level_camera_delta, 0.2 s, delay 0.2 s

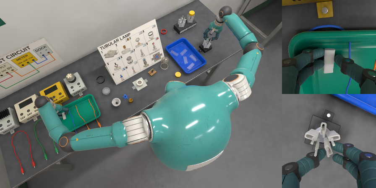R 456 992 853, -10 100 2, -82 -9 56, 11, tips 0 -14 146, 12 13 146, -12 14 146. L -573 1054 305, -1 100 0, 92 1 40, 17, tips 0 18 145, 12 -16 146, -12 -16 146. Base. Camera 1074, -4 92 39, 100 5 0

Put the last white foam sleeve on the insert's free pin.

R500468500500499500501t500500500i500501500m500500500 L500480499500500500498t500499500i500501500m500501500
